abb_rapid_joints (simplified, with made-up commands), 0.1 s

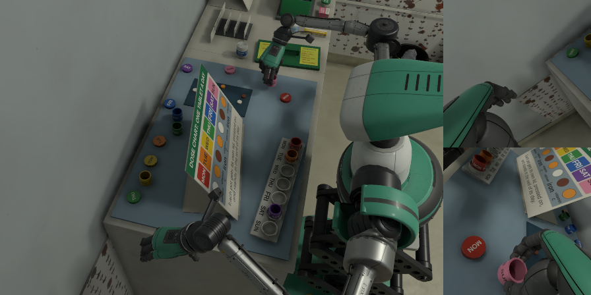R joints 76 96 -68 94 129 -76 -81, 417 -450 64, 0 0 -100, 29 96 0, 30, tips 15 24 124, 24 70 126, 6 69 125, -10 40 60, -21 40 54. L joints 126 82 -93 107 83 -75 26, 532 380 212, 0 0 -100, -100 0 0, 96, tips 15 12 123, 21 -106 124, 4 -106 125, -13 -107 122, -28 -104 102. Torso joints 168. Base. Camera 335 755 1172, 13 -59 -79, -97 -25 2
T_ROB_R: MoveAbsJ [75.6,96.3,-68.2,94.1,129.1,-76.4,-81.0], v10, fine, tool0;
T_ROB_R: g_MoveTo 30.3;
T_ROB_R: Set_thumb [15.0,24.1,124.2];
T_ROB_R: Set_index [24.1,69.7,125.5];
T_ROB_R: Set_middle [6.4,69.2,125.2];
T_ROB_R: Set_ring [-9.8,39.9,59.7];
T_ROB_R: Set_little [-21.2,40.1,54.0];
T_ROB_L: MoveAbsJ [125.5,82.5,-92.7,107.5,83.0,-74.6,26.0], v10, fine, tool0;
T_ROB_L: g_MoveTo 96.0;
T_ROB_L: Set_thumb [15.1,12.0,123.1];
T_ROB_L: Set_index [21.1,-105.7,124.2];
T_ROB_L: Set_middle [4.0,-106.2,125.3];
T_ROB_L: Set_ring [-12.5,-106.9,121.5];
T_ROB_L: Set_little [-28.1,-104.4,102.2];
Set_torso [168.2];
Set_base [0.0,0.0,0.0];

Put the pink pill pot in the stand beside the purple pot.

T_ROB_R: MoveAbsJ [77.5,96.8,-64.4,100.0,128.6,-79.4,-75.5], v300, fine, tool0;
T_ROB_R: g_MoveTo 15.5;
T_ROB_R: Set_thumb [16.5,36.1,121.2];
T_ROB_R: Set_index [22.6,63.2,123.5];
T_ROB_R: Set_middle [6.4,63.7,123.2];
T_ROB_R: Set_ring [-9.9,40.4,58.0];
T_ROB_R: Set_little [-20.9,40.2,52.7];
